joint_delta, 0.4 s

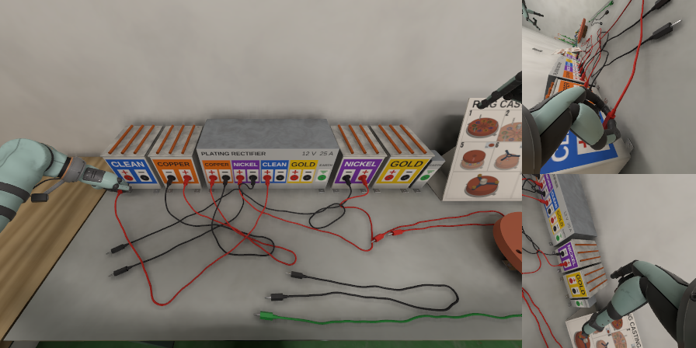R joints 111 110 -73 111 122 -86 28, 472 -409 343, 11 -27 -96, 93 36 0, 61, tips 13 -11 103, 13 89 104, 5 37 63. L joints 41 61 -10 69 130 -100 -68, 563 409 47, 34 -2 -94, 3 100 -1, 1, tips 14 -29 90, 16 -48 91, 5 -38 53. Torso joints 188. Base. Head 0 34. Camera 184 0 508, 70 0 -72, 0 -100 0

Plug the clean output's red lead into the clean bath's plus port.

R500500500500501500500499t500500500i500500500m500500501 L546481482441494482489499t501489495i503513491m500500499 B500500500
